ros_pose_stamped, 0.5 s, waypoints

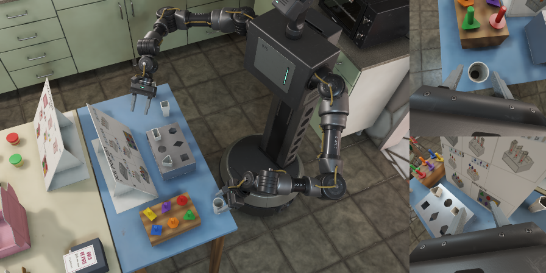R 649 -292 188, 60 43 -67, 59 -81 1, 54. L 611 249 85, 49 -32 -81, -55 -83 0, 64. Camera 1089 716 1501, -37 -44 -82, -79 62 2
right_pose: {position: {x: 0.6487, y: -0.2920, z: 0.1882}, orientation: {x: -0.869, y: -0.285, z: -0.387, w: 0.122}}
right_gripper: {position: 0.0544}
left_pose: {position: {x: 0.6115, y: 0.2493, z: 0.0847}, orientation: {x: 0.911, y: -0.274, z: 0.295, w: 0.089}}
left_gripper: {position: 0.0641}

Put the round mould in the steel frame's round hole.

right_pose: {position: {x: 0.6482, y: -0.2920, z: 0.1887}, orientation: {x: -0.868, y: -0.285, z: -0.387, w: 0.122}}
left_pose: {position: {x: 0.6136, y: 0.2475, z: 0.0802}, orientation: {x: 0.911, y: -0.274, z: 0.296, w: 0.088}}
left_gripper: {position: 0.0321}
